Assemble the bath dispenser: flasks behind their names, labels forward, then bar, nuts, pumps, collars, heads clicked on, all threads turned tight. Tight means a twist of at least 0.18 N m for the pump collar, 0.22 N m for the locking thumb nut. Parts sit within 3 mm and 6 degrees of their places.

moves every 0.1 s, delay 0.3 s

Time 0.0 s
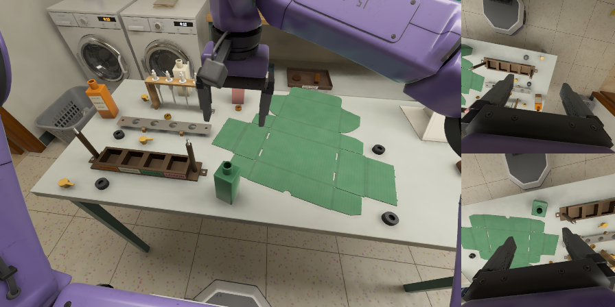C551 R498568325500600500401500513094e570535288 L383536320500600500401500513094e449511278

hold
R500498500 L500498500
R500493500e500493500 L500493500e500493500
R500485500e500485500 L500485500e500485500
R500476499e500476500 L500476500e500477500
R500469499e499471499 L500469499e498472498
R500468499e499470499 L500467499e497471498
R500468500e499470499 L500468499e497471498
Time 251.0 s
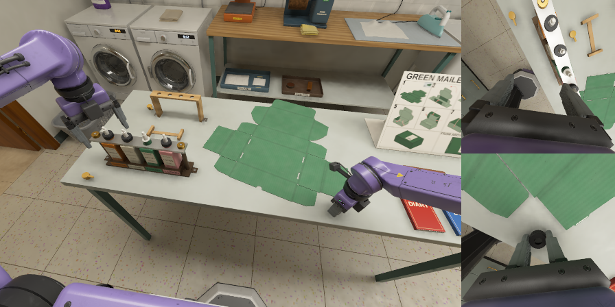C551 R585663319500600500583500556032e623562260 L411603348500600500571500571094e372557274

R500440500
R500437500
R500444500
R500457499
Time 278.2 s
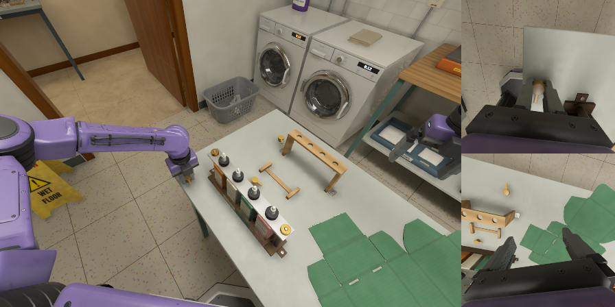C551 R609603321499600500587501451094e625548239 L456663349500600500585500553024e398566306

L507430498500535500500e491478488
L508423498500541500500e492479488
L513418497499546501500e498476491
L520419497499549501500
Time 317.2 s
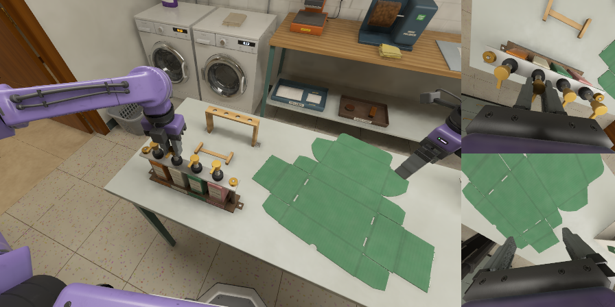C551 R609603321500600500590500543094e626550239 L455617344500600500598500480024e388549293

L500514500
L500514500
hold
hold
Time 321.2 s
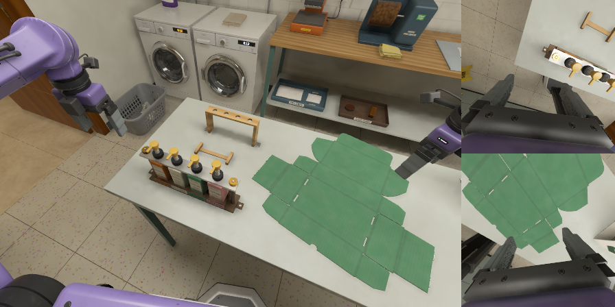C551 R609603321500600500590500543094e626550239 L413598347501600500598499480094e372557275

L577500482500506500500e526477525
L580500481500506500500e531476528
L580501481500506500500
L581501481500506499500
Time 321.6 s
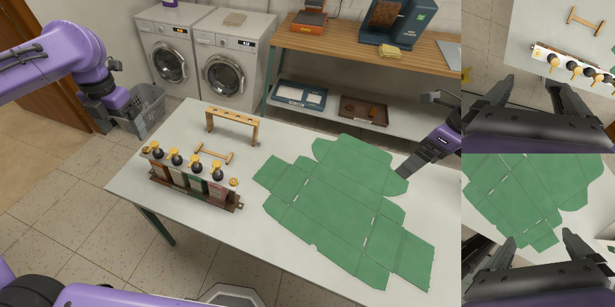C551 R609603321500600500590500543094e626550239 L430597344500600500597500475094e377551279

L580503481500506499500
L578506482500506499500
L574508482500505499500e550486528
L561509486500504499500
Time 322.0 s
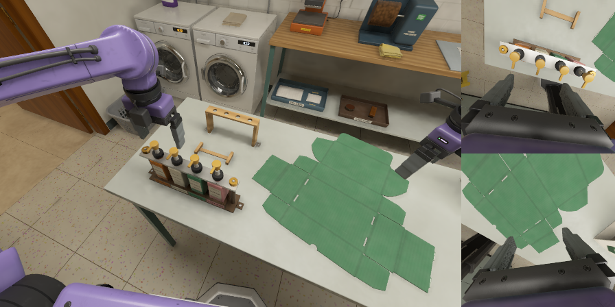C551 R609603321500600500590500543094e626550239 L456597337499600500595501469094e388542289

L546508489500503499500
L526505494
L512503497500501499500
hold
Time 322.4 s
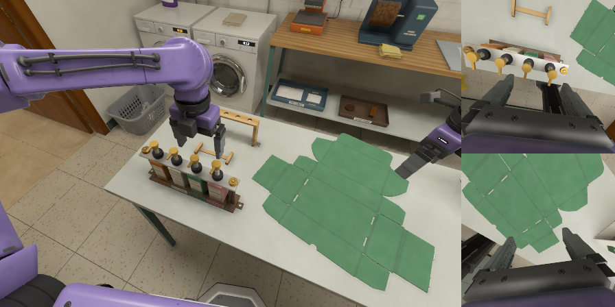C551 R609603321500600500590500543094e625550239 L480600332499600500593501463094e404536298

hold
hold
hold
L500509500500501500464
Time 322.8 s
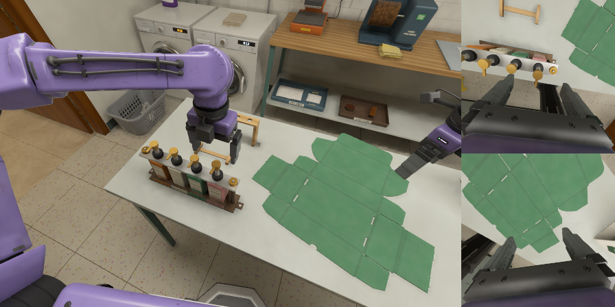C551 R609603321500600500590500543094e626550239 L487601330500600500592500461094e409536300

L499519500500502500460
L498530500500502500460
L499535501500502499486
L499534500
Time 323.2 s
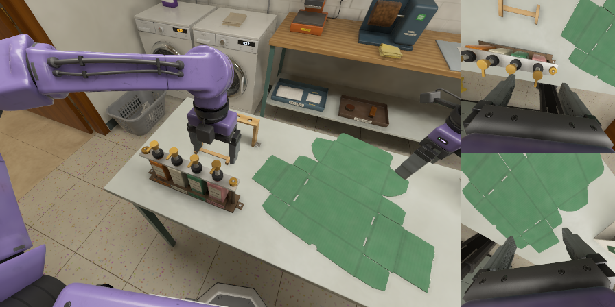C551 R609603321500600500590500543094e626550239 L487602330500600500592500461073e409536300

L500528500
L500517500
L500508500
hold
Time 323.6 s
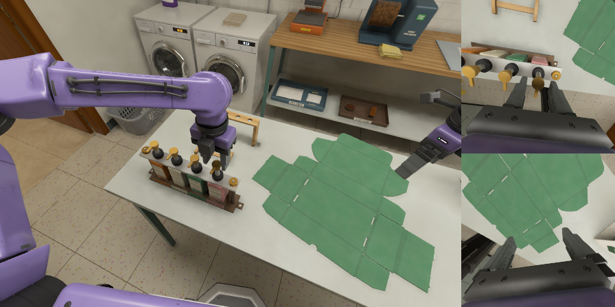C551 R609603321500600500590500543094e626550239 L487612330500600500591500459044e409540303

L500501499500500500460
L500500500500500500460
L500500500500500500468
hold
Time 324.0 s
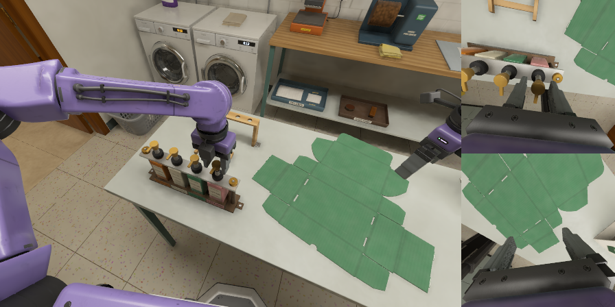C551 R609603321500600500590500543094e626550239 L487616330501600500591499459044e409542304

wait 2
L500496500
L500493500
L500496500
L499503499
L499506500
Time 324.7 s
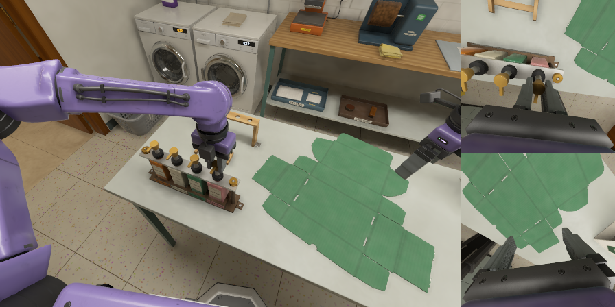C551 R609603321500600500590500543094e626550239 L487616330501600500591499459024e409542304

hold
L500502500
hold
hold
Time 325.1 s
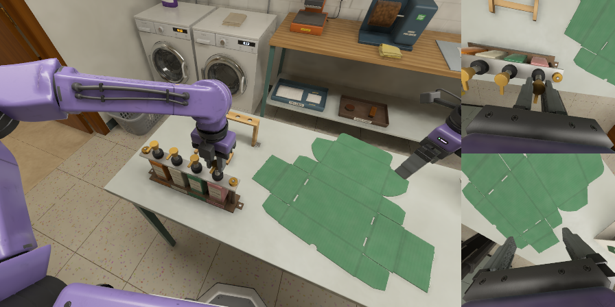C551 R609603321500600500590500543094e626550239 L487616330501600500591500459024e409542304

hold
L500504500
L500509500
L500513500
L500514500e500509505
L499513500
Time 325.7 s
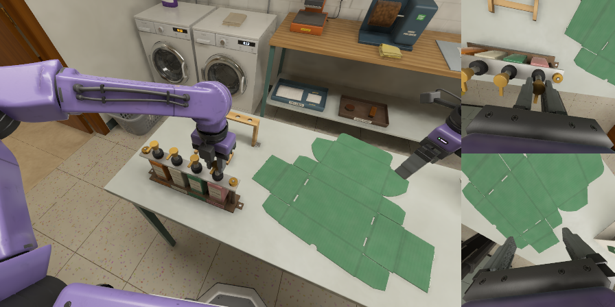C551 R609603321500600500590500543094e626550239 L487617330501600500591499459024e409542304

hold
hold
hold
hold
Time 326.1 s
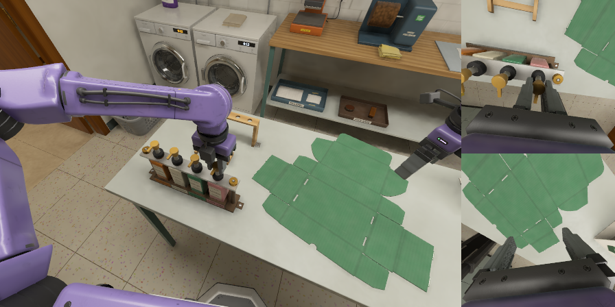C551 R609603322500600501590500543094e626550240 L487618331501600501591500459024e409543305

hold
L499503500
L499499500
L499498500
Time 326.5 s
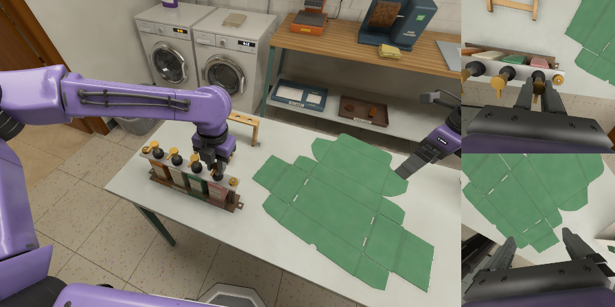C551 R609603321500600501590500543094e626550239 L487619331501600501591500459024e409544305

hold
L500498500
hold
hold
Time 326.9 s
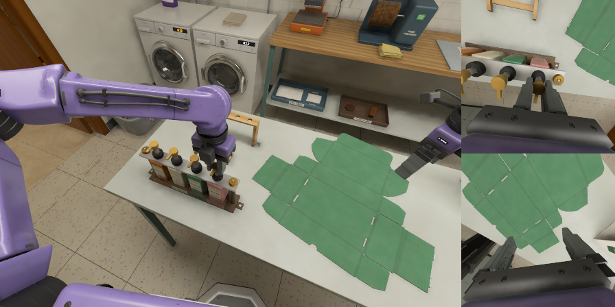C551 R609603321500600500590500543094e626550238 L487619330501600500591499459024e409543304

hold
L500498500500500500514
hold
hold
hold
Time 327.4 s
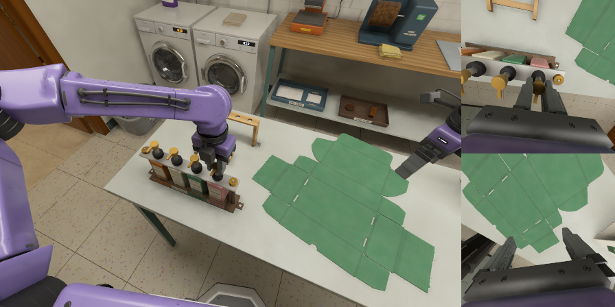C551 R609603321500600500590500543094e626550239 L487619330501600500591499459024e409543304

L500495500
L500486500
L497473500500500500540
L491461502500500500540
L479454504500500500540
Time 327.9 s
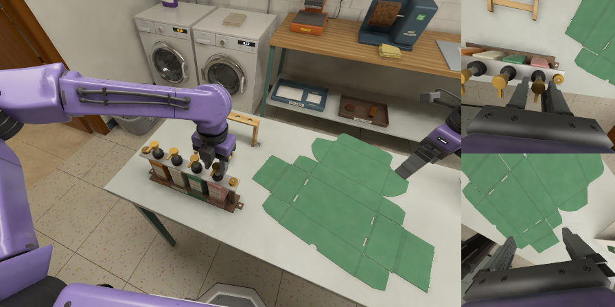C551 R609603321500600500590500543094e626550239 L487618330501600500591500459038e409543304

L463453508500500500520
L447463512e461501475
L434478515e454512474
L428491517e453521475
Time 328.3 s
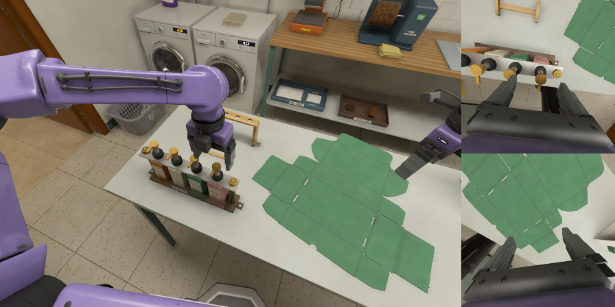C551 R609603321500600500590500543094e626550239 L485609331501600500591499459083e406539301

L427498517
L435501514
L449501511
L466501507
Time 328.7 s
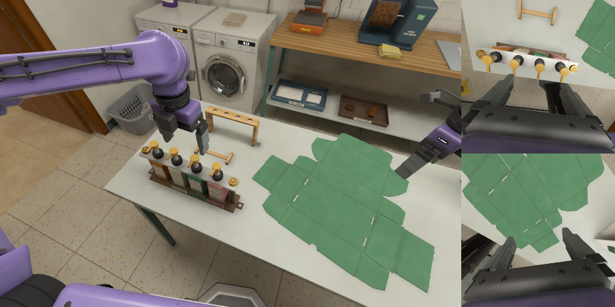C551 R609603321500600500590500543094e626550239 L468598335501600500591499459094e393541292

L482501504
hold
hold
hold
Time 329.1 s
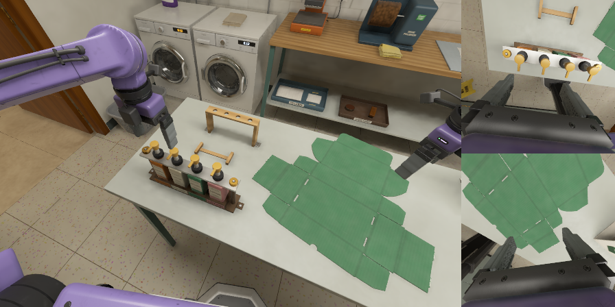C551 R610603321500600500590500543094e626550239 L447597339501600500591499459094e383547285

hold
hold
hold
hold
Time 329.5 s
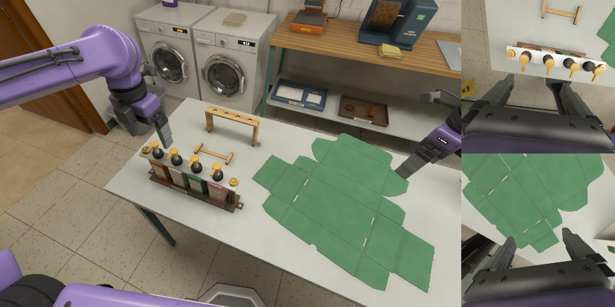C551 R609603321500600500590500543094e626550239 L445598340501600500591499459094e382548285

hold
hold
hold
hold
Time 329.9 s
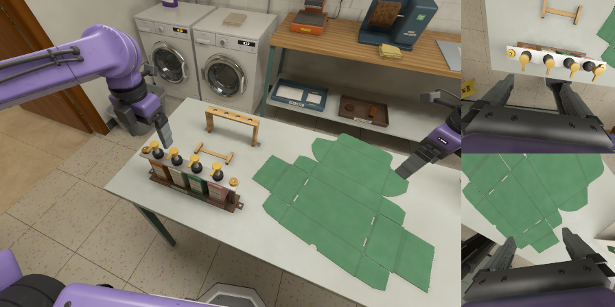C551 R609603321500600500590500543094e626550239 L445598340501600500591499459094e382547285

hold
hold
hold
hold
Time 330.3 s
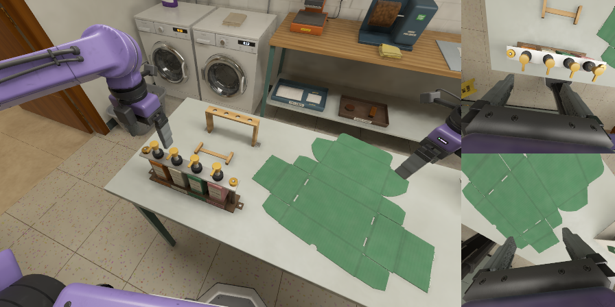C551 R609603321500600500590500543094e626550239 L445598340501600500591499459094e382547285

done
